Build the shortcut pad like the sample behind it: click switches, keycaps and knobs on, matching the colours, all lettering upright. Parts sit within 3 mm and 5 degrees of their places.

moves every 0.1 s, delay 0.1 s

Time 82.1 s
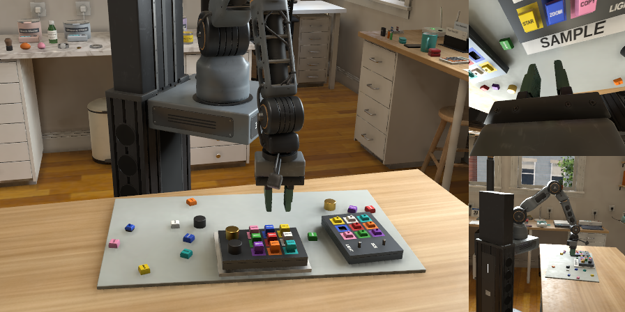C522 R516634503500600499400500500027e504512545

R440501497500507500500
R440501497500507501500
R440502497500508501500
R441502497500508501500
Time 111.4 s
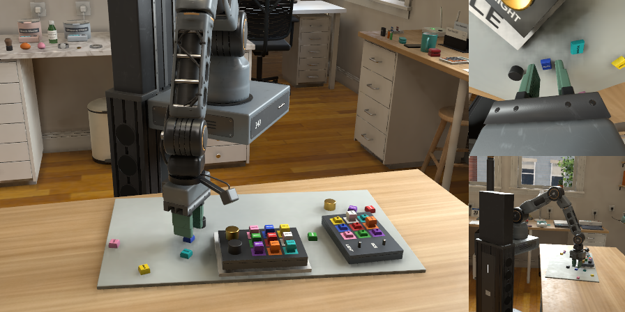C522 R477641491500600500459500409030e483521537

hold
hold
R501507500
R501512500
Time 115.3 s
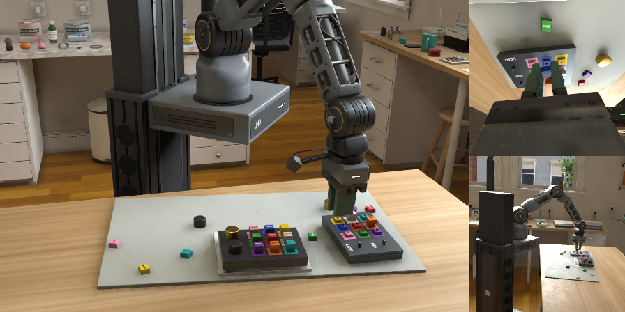C522 R554633496500600499478501597017e526522545

R502506500
hold
hold
hold
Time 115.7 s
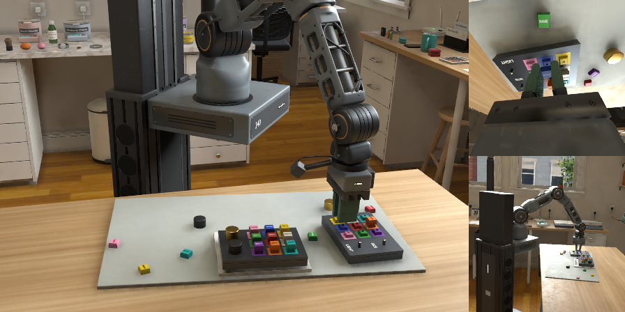C522 R555635496500600499481501598017e526524545

R499505500
R499509500
R500509500
R500507500
R500505500
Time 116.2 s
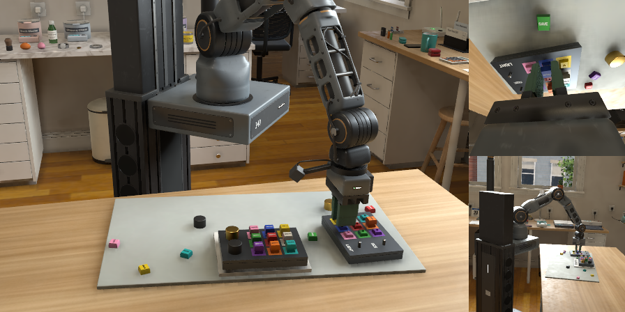C522 R555638496500600499481501598017e527525544

R500503500
hold
hold
R500507500
R500511500
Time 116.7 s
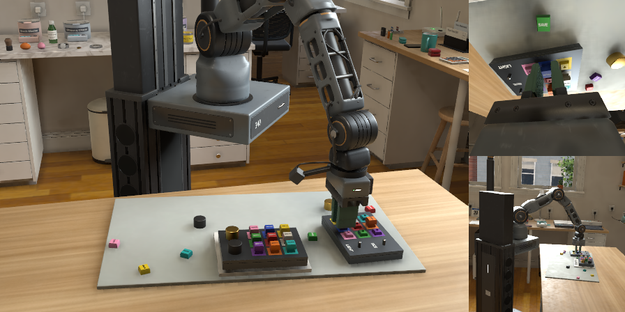C522 R555638496500600499481501598017e527526543

R500514500
hold
R500507500
R500500500
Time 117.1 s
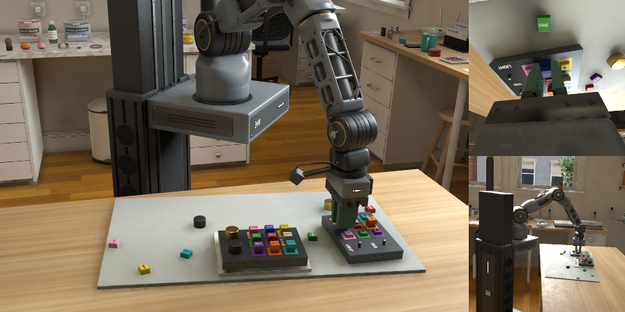C522 R555638496500600499481501598017e527526543

R500499500
R500498500
hold
hold
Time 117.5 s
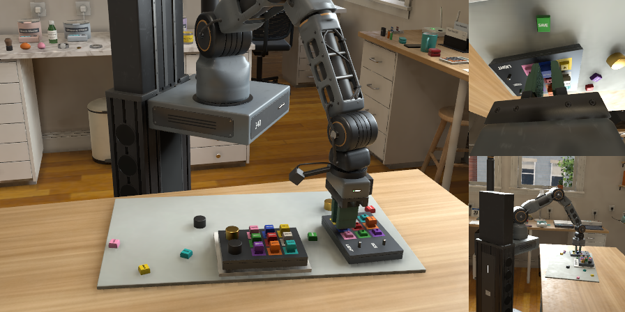C522 R555638496500600499481501598017e527526543

hold
R500499500500500500510
R500499500500500500503
hold
hold
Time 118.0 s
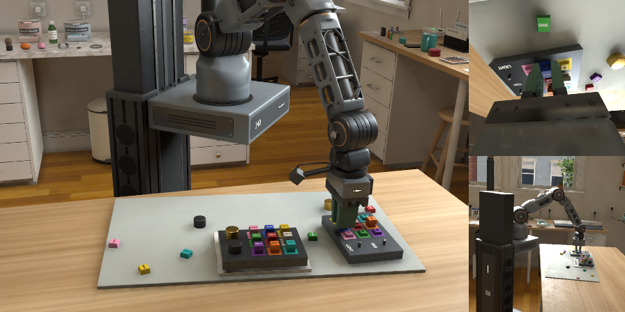C522 R555638496500600499481501598019e527526543

hold
hold
hold
hold
R500494502
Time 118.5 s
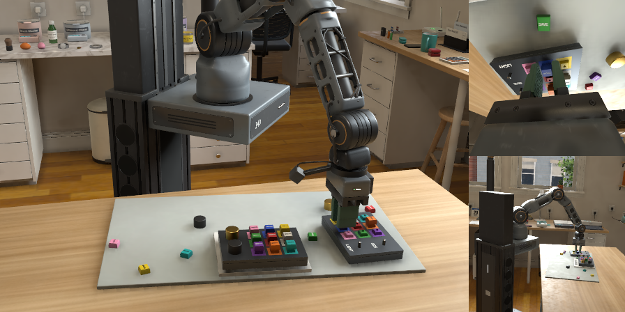C522 R555638496500600499481501598020e527525544

R501488506500499500510
R505488519500498500500
R509492532500497500500
R511498542500496500500
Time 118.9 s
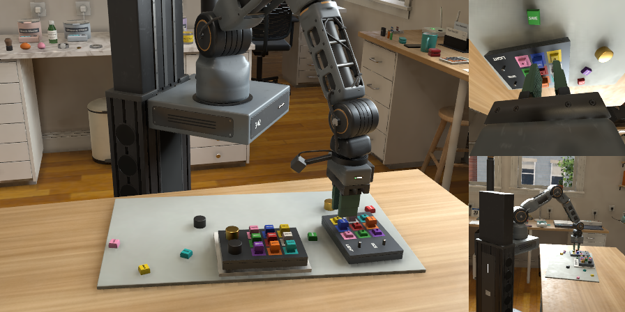C522 R557633504500600499478501598030e528519549

R511503545500495500500
R510510539500496500500
R508516530501497500500
R504518518501498500500
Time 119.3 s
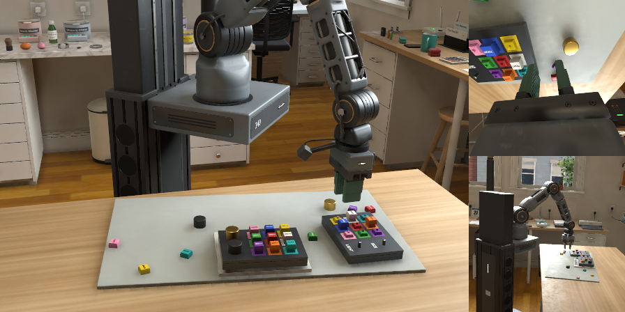C522 R562636521500600499472501596030e533516555

R502516508
R501511502
R500505500
hold
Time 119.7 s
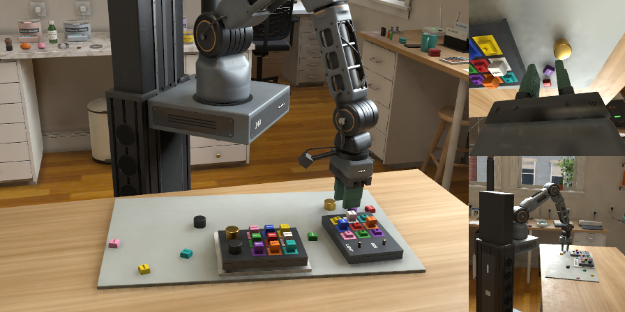C522 R562641523500600500472500596030e535519554

R500501500
hold
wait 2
R510498501
R522495502
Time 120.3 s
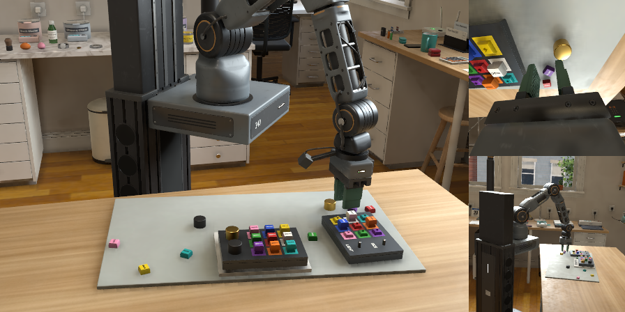C522 R564640523500600500472500596030e535519555

R530498504
R531504504
R521506502
R509505501
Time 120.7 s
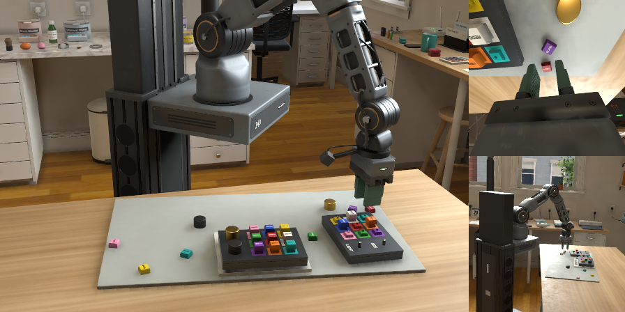C522 R576640524500600500472500596030e541522557

hold
hold
hold
R500507500
R500513500
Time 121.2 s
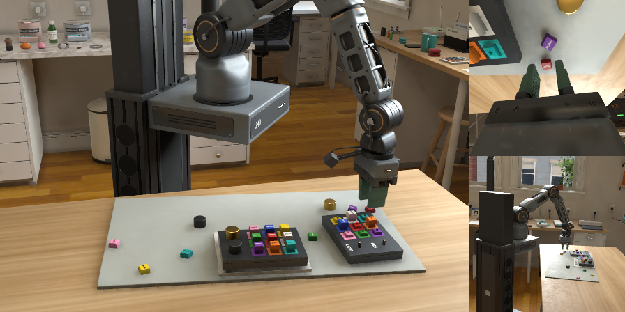C522 R576641524500600500472500596030e541523557

R500513499
R500509499
R499506500
hold
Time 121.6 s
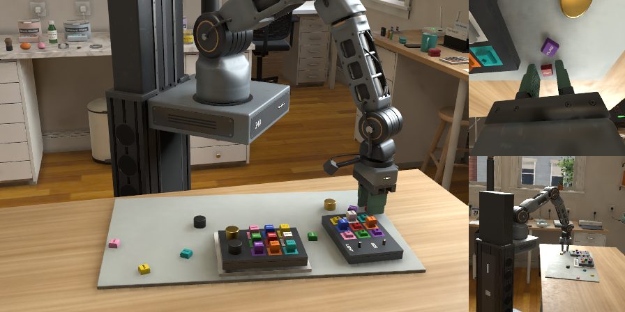C522 R576646524500600500472500596030e542526555

hold
R500501500500500499470
hold
hold
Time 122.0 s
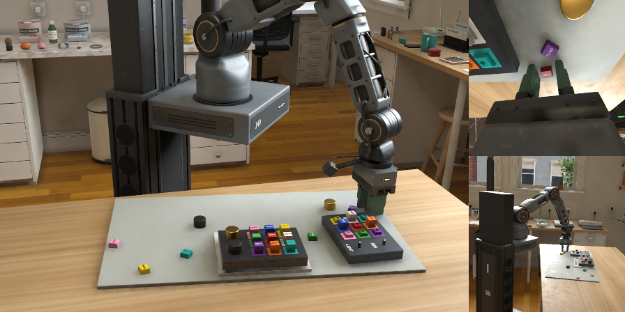C522 R576646524501600500472500596030e542526555

hold
hold
hold
hold
